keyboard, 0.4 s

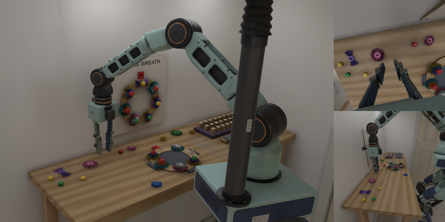R -209 635 1270, 0 100 -1, 70 0 72, 33. Base. Camera 1490, 2 35 94, 100 -5 0

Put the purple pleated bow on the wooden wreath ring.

> a83 r1 s43 q1
